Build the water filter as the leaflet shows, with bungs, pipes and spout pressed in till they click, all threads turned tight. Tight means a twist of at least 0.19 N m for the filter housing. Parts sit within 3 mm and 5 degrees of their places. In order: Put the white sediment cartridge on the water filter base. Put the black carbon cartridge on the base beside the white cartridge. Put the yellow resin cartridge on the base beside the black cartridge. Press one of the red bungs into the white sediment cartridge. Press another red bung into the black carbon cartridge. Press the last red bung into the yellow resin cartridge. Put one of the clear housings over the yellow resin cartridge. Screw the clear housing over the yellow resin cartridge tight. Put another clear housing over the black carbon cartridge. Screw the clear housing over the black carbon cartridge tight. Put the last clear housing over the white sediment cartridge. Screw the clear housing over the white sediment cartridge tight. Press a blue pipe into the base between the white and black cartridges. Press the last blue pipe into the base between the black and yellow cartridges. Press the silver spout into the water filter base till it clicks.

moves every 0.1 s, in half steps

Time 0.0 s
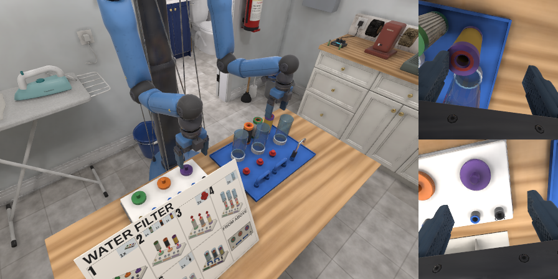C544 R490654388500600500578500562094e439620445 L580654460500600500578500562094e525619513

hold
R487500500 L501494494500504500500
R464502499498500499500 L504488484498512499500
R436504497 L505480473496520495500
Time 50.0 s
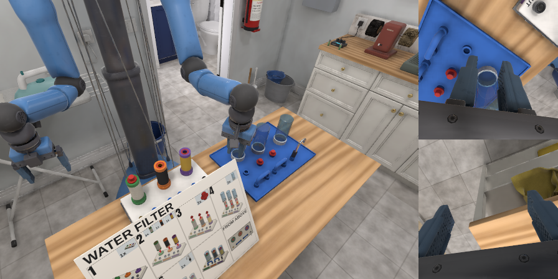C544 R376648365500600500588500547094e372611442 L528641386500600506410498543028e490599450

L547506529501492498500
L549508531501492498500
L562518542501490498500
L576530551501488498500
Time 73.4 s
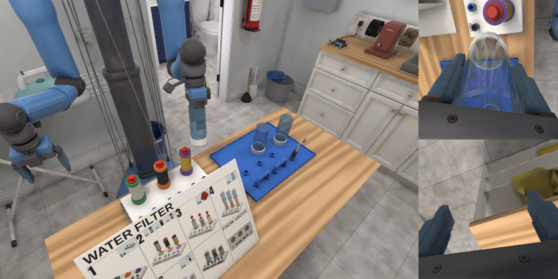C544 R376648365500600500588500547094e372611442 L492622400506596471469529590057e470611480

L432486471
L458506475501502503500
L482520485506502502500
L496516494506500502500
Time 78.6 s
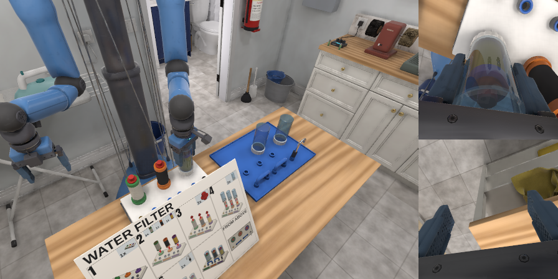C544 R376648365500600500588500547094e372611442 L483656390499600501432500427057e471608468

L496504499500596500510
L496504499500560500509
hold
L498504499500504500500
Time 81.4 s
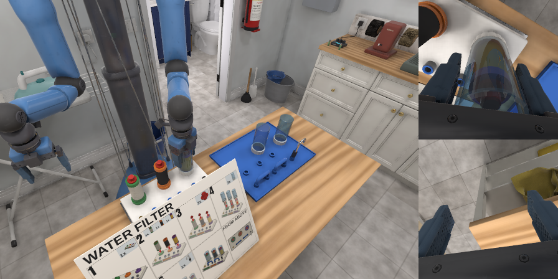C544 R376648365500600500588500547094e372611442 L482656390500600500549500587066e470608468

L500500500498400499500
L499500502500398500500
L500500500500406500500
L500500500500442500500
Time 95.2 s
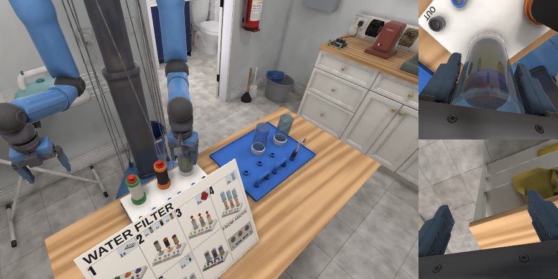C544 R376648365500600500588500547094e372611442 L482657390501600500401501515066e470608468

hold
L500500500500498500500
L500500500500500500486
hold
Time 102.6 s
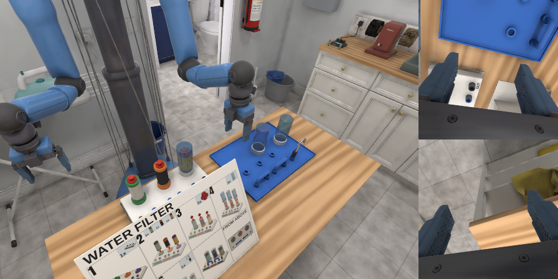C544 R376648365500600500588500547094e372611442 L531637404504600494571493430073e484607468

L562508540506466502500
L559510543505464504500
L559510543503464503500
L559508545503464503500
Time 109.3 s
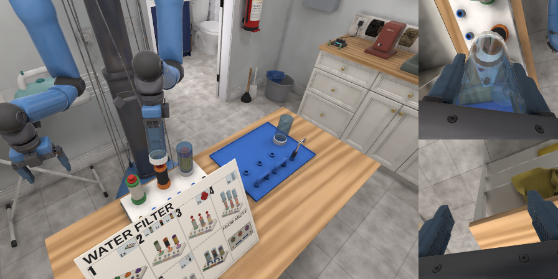C544 R376648365500600500588500547094e372611442 L463623378499597477485523596056e466606461

L501520496510500501500
L500524494512500502500
L501528492513500500500
L501532492513500498500
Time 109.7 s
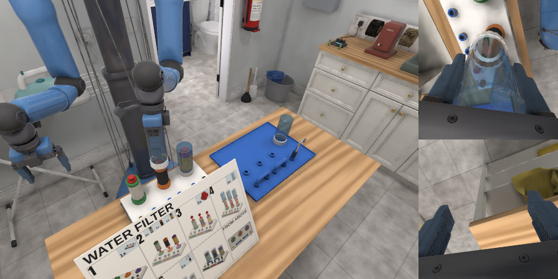C544 R376648365500600500588500547094e372611442 L463629377499599486485514598056e466605458

L499532491515500499500
L499536491517500499500
L499540491517500499500
L500544494511500499500
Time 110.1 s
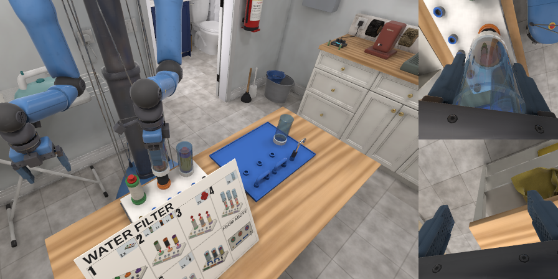C544 R376648365500600500588500547094e372611442 L463637375500600499485501599056e466602452

L501546498
L501546503
L499542502
L499536502
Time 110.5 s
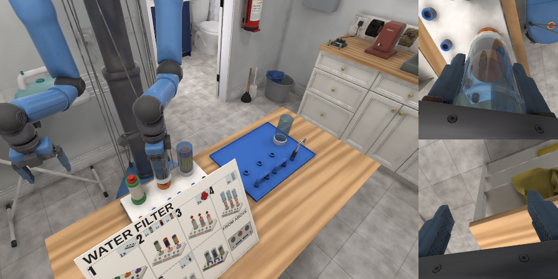C544 R376648365500600500588500547094e372611442 L463648374500600500485500599056e466603453

L499532502
L500528500
L500520500
L500512500
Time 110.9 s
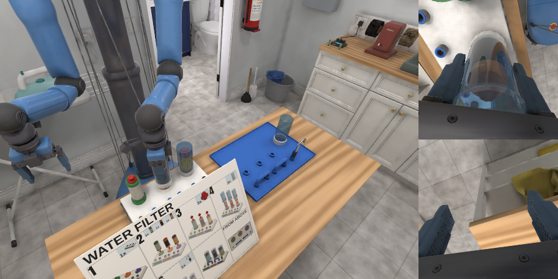C544 R376648365500600500588500547094e372611442 L463654375500600500485500599056e466603454

L500508500
hold
hold
hold
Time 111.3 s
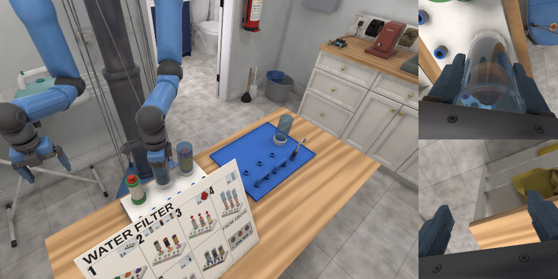C544 R376648365500600500588500547094e372611442 L463655374500600500485500599056e466603454

L500502500500544500500
L500504500500588500500
L500504500500600500500
L500504500500602500500
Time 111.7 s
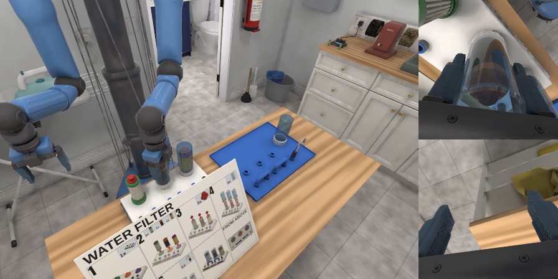C544 R376648365500600500588500547094e372611442 L463655374500600500536500593056e466603454

L499504502500602500500
L499504502500602500500
L499504502500602500500
L499504502500604500500
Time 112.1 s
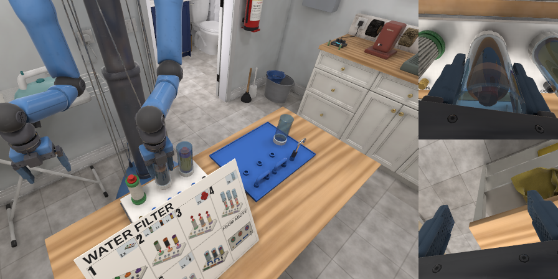C544 R376648365500600500588500547094e372611442 L463655374500600500591500541056e466603454

L501504503500604500500
L501504503500602500500
L502504501500602500500
L502504501500602500500
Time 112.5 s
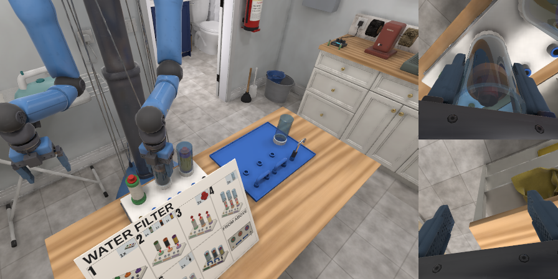C544 R376648365500600500588500547094e372611442 L463655374500600500594500465056e466603454

L502504501500602500500
L502504501500602500500
L502504501500604500500
L502504501500604500500
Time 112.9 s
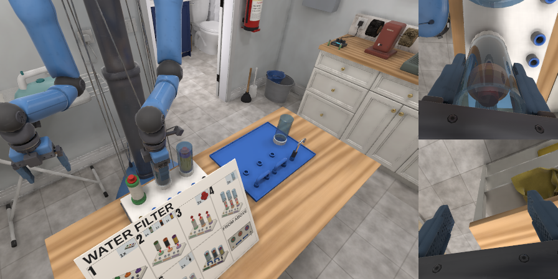C544 R376648365500600500588500547094e372611442 L463655374500600500542500409056e466603454

L502504501500602500500
L502504501500602500500
L502504501500602500500
L502504501500602500500
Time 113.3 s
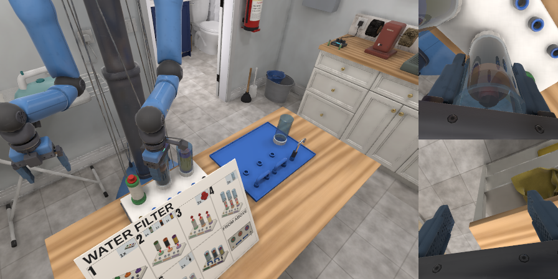C544 R376648365500600500588500547094e372611442 L463655374500600500466500406056e466603454

L502504501500604500500
L502504501500604500500
L502504501500602500500
L502504501500596500510
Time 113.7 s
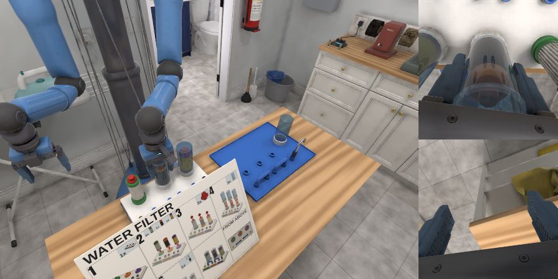C544 R376648365500600500588500547094e372611442 L463655375500600500409500458056e466603454

L502504501500560500500
hold
hold
hold
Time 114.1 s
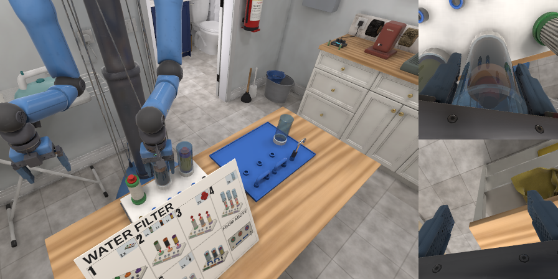C544 R376648365500600500588500547094e372611442 L463656375500600500402500482066e466604454

hold
L498498499500494500500
L498498499500458500500
L500500500500418500500
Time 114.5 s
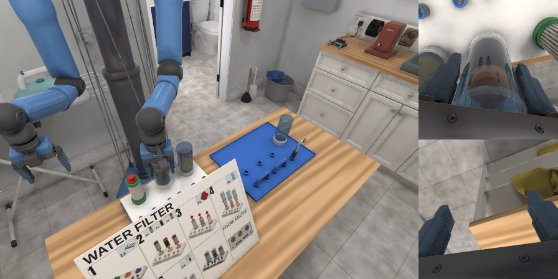C544 R376648365500600500588500547094e372611442 L463656374500600500405500469066e466603454

L500500500500402500500
L500500500500398500500
L500500500500398500500
L500498500500400500500
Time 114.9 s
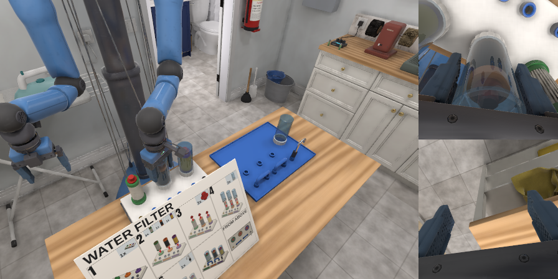C544 R376648365500600500588500547094e372611442 L463656374500600500454500411066e466603454

L499498502500400500500
L499500502500398500500
L500500500500398500500
L500500500500400500500
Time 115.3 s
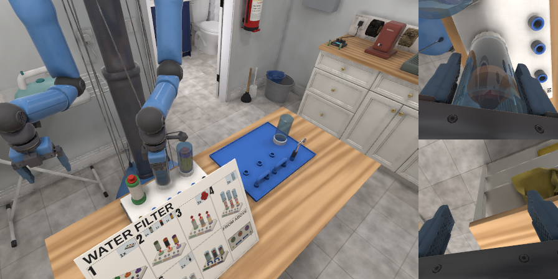C544 R376648365500600500588500547094e372611442 L463656375500600500530500404066e466604454

L500500500500400500500
L500500500500398500500
L500498500500398500500
L500498500500400500500
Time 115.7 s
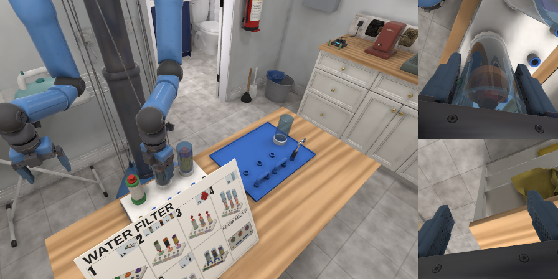C544 R376648365500600500588500547094e372611442 L463656374500600500588500453066e466604454

L500500500500400500500
L500500500500398500500
L500500500500398500500
L500500500500400500500
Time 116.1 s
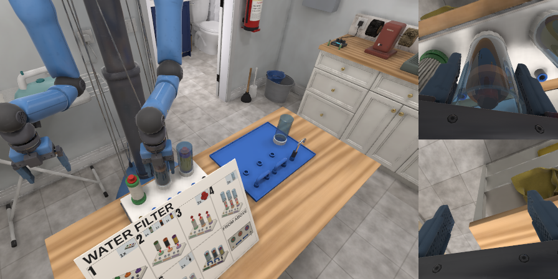C544 R376648365500600500588500547094e372611442 L463656374500600500596500529066e466603454

L499500502500400500500
L499498502500398500500
L500498500500398500500
L500500500500400500500
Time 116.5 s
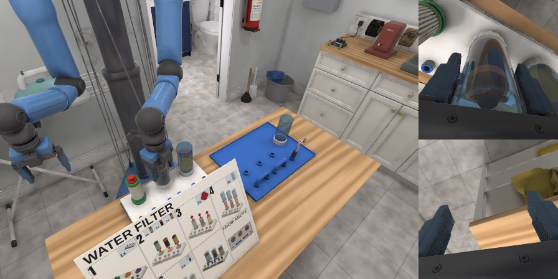C544 R376648365500600500588500547094e372611442 L463656374500600500548500588066e466603454

L500500500500400500500
L500500500500406500500
L500500500500442500500
L500500500500480500500
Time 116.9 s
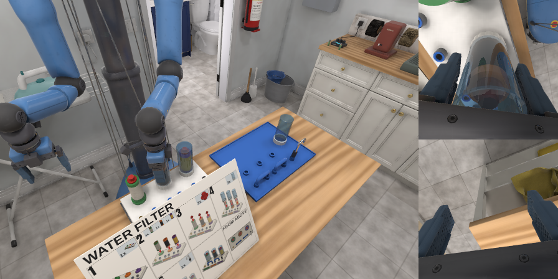C544 R376648365500600500588500547094e372611442 L463656374500600500486500599066e466603454

hold
L499500502500500500486
hold
hold
L500498500
